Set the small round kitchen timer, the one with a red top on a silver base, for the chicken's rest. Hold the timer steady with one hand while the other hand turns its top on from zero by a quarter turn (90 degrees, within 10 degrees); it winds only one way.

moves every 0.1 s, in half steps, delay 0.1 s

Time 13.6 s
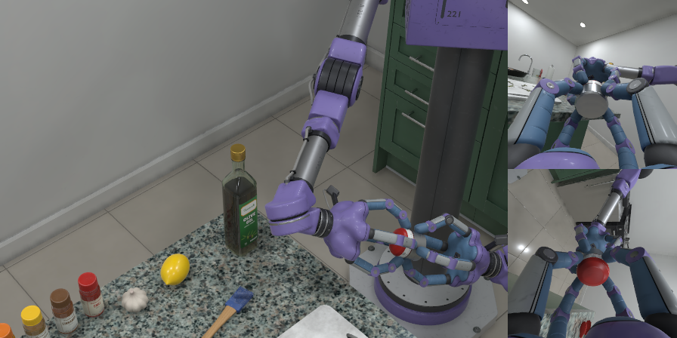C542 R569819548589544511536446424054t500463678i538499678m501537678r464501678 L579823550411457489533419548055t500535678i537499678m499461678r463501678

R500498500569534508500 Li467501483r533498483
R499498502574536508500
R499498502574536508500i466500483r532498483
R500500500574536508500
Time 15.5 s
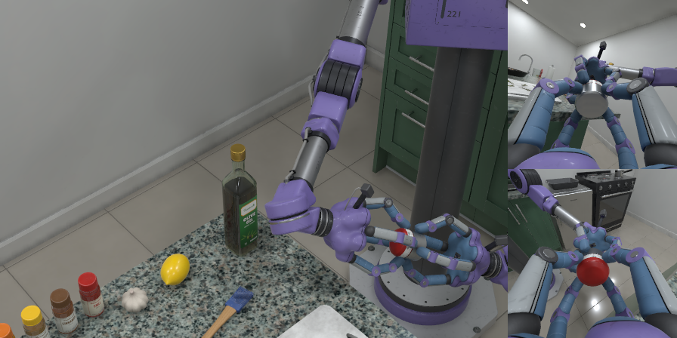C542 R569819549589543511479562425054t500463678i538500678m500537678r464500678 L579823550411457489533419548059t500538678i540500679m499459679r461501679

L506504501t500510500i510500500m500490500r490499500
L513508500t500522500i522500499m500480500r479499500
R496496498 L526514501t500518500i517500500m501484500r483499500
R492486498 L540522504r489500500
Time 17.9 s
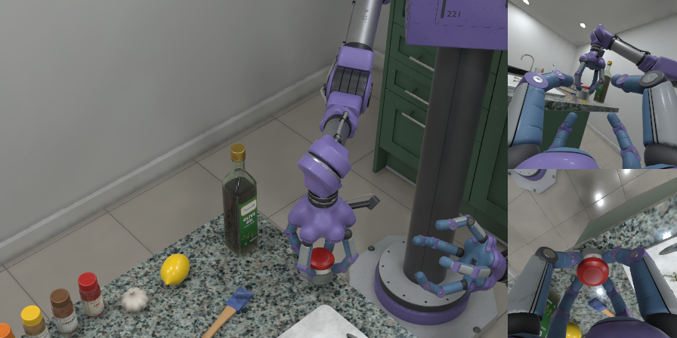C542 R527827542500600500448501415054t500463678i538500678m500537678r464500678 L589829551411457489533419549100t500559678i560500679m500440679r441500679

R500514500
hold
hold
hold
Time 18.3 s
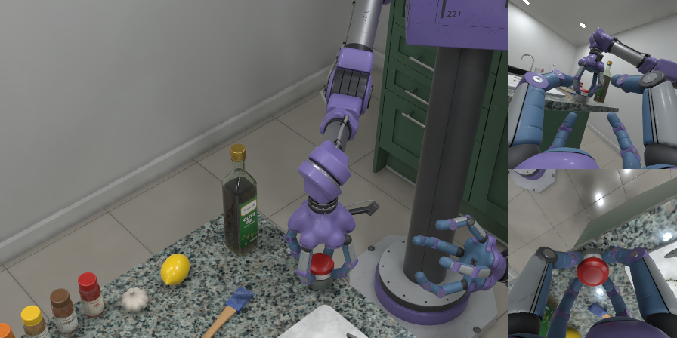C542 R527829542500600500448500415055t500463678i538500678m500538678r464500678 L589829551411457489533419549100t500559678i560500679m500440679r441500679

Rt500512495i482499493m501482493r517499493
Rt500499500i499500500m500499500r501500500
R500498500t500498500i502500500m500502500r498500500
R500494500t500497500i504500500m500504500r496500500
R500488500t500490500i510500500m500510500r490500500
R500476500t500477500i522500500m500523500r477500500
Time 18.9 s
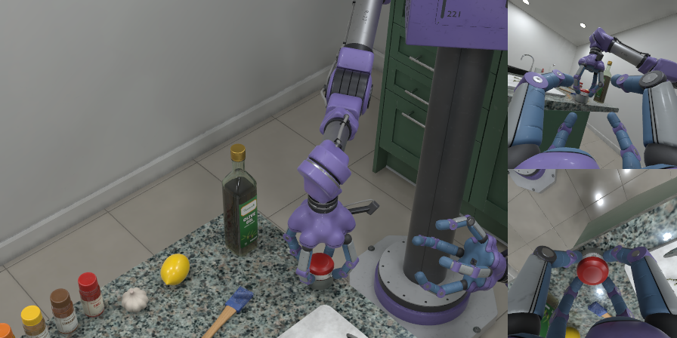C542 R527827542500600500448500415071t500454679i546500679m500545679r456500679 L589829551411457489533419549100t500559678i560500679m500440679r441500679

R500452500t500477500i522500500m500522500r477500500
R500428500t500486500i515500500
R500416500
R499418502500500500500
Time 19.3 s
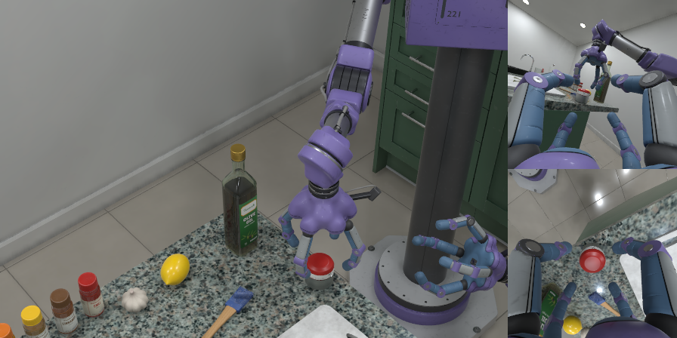C542 R527814542500600500448500415108t500436679i564500679m500564679r436500679 L589829551411457489533419549100t500559678i560500679m500440679r441500679

R498434499
R500456500
R500480500
hold
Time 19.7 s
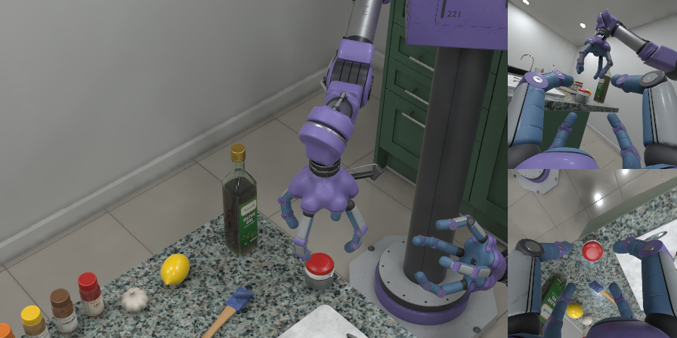C542 R526804542500600500448500415109t500436679i564500679m500564679r435500679 L589829551411457489533419549100t500559678i560500679m500440679r441500679

hold
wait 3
R500502500
hold
hold
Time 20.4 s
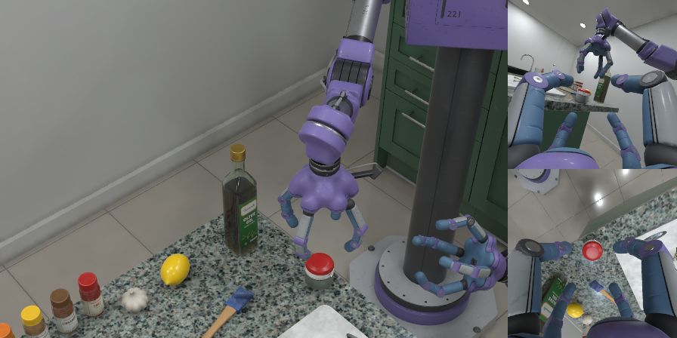C542 R526804542500600500448500415109t500436679i564500679m500564679r435500679 L589829551411457489533419549100t500559678i560500679m500440679r441500679

hold
hold
hold
hold
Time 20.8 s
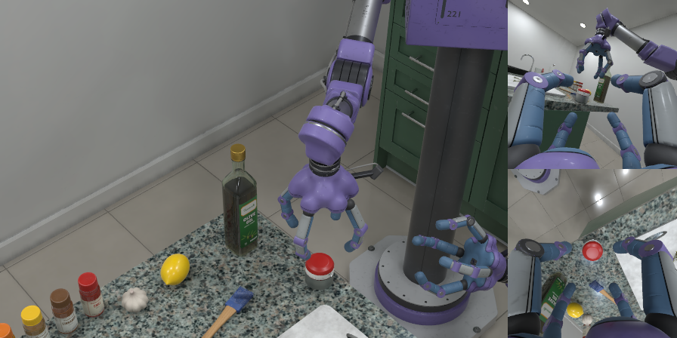C542 R526804542500600500448500415109t500436679i564500679m500564679r435500679 L589829551411457489533419549100t500559678i560500679m500440679r441500679

hold
hold
hold
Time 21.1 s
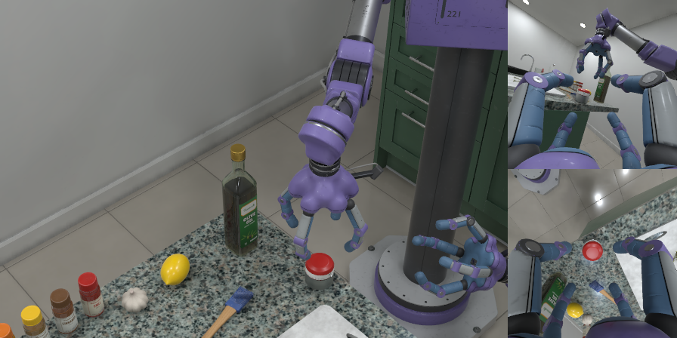C542 R526804542500600500448500415109t500436679i564500679m500564679r435500679 L589829551411457489533419549100t500559678i560500679m500440679r441500679

hold
hold
hold
hold
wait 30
done
